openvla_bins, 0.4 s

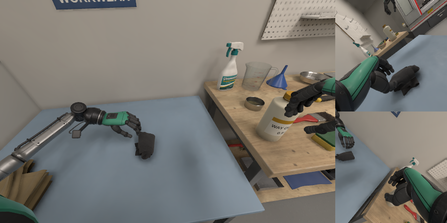R 299 19 285, -7 59 80, -35 -77 54, 30, tips 15 24 124, 21 69 125, 4 69 125, -13 70 122, -28 72 109. L -150 98 560, 47 66 58, -88 41 24, 26, tips 15 -27 124, 21 -68 125, 4 -67 125, -13 -68 122, -28 -70 109. Base. Head 14 33. Camera 1316, -3 -77 -63

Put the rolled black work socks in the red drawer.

128 128 128 128 128 128 80 128 128 128 128 128 128 128 128 128 128 128 128 128 128 128 134 127 127 128 120 138 209 128 146 128 128 110 128 128 110 128 128 112 129 128 111 126 128 128 128 128 128
